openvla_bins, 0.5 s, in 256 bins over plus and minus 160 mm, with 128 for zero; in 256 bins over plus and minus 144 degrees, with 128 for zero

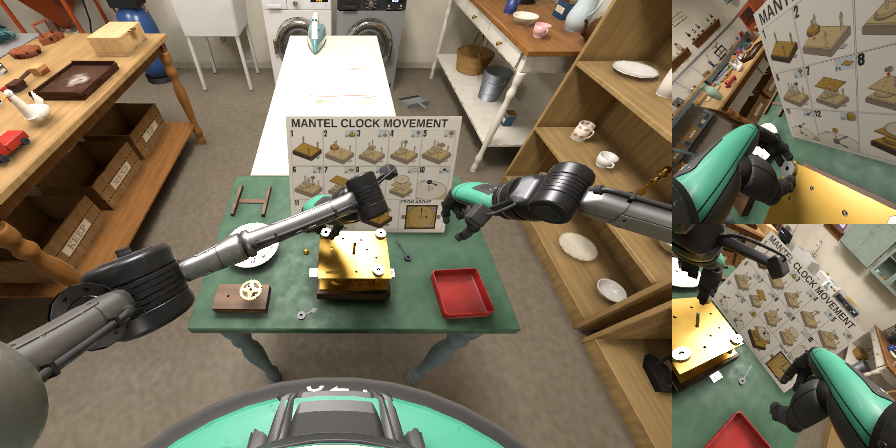R 240 6 573, -1 61 79, -34 -74 58, 17, tips 15 24 124, 15 69 125, 6 44 74, -9 40 66, -22 39 59. L -24 15 645, -1 62 78, 77 51 -39, 18, tips 14 -29 124, 24 -62 125, 6 -62 126, -10 -43 56, -22 -41 51. Base. Head 0 52. Camera 1488, 0 -62 -78

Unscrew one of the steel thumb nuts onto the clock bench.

128 128 128 128 128 128 46 128 128 128 128 128 128 128 128 128 128 128 128 128 128 128 128 128 128 128 128 128 10 126 138 130 129 124 130 129 123 131 128 128 128 128 128 128 128 128 128 128 128
